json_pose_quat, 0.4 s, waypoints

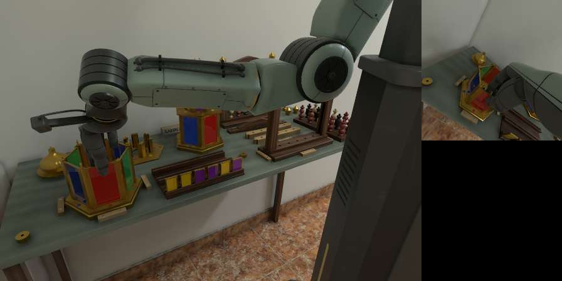R -2 593 125, 7 6 -100, 78 62 10, 0, tips 19 46 148, 30 65 150, 8 64 150, -13 51 68. Base. Camera -457 284 423, 89 12 -43, 13 -99 -1
{"arm": {"position": [-0.002, 0.593, 0.125], "rotation": [0.018, 0.432, 0.901, 0.045], "gripper": 0.000, "thumb": [0.019, 0.046, 0.148], "index": [0.030, 0.065, 0.150], "middle": [0.008, 0.064, 0.150], "ring": [-0.013, 0.051, 0.068]}, "base": [0.000, 0.000, 0.000]}

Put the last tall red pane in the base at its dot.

{"arm": {"gripper": 0.007, "thumb": [0.019, 0.041, 0.148], "index": [0.030, 0.069, 0.150], "middle": [0.008, 0.068, 0.150]}}
